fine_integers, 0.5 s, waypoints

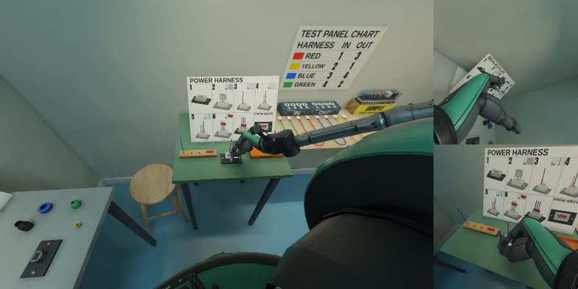R 407 -302 104, 22 56 -80, 91 -42 -5, 0, tips 15 36 124, 17 51 125, 7 44 72, -10 41 64, -21 39 58. L 219 550 344, 90 -42 13, -44 -87 20, 96, tips 15 12 123, 21 -106 124, 4 -106 125, -13 -107 122, -28 -104 102. Base. Head -29 45. Camera 90 -39 591, 58 -34 -74, -48 -87 2
40670,-30161,10357,-22603,-14230,-7121,0,1500,3573,12441,1696,5050,12528,663,4394,7194,-970,4063,6384,-2132,3939,5756,21906,54972,34403,17952,-2161,19517,9600,1508,1196,12310,2111,-10564,12424,398,-10617,12530,-1255,-10691,12154,-2811,-10438,10221,0,0,0,-5061,7919

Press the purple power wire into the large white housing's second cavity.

43997,-34061,9957,-22574,-14167,-7052,80,1531,3961,12394,1649,5146,12537,661,4394,7185,-976,4072,6376,-2144,3934,5747,21832,54941,34450,17934,-2153,19526,9600,1504,1196,12310,2110,-10563,12425,398,-10617,12531,-1257,-10692,12153,-2812,-10438,10222,-6,-5,-2,-4955,7913
